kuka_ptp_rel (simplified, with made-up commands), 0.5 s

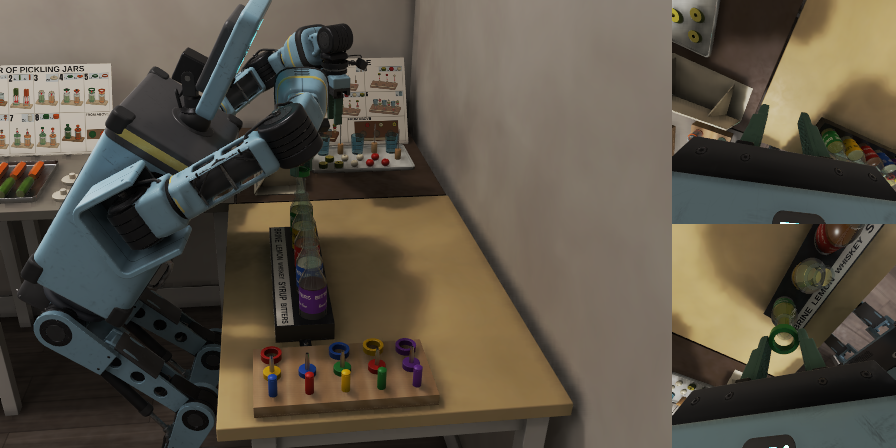R joints 153 1 -88 95 -61 90 -48, 374 84 218, -1 0 -100, -61 -79 0, 38. L joints 149 62 -83 105 111 -114 69, 450 340 260, 0 -1 -100, 34 -94 1, 42. Torso joints 296. Base. Camera 467 -1449 861, -1 89 -46, 100 1 1

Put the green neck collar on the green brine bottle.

R: PTP_REL {A1 -1.14, A2 0.09, A3 -0.92, A4 1.57, A5 -1.24, A6 -1.41, A7 0.87}
R: GRIP(28.2)
